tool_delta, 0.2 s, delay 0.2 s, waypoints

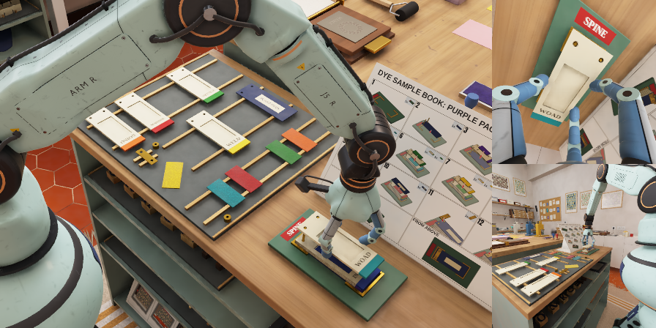R 209 816 654, 1 100 1, 70 -2 72, 64, tips 0 -51 146, 29 18 146, -30 18 146. Base. Camera 880, 2 70 72, 100 -3 0

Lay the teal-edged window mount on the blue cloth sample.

R500501513502500499486t500511499i499492499m501493499 B500500500
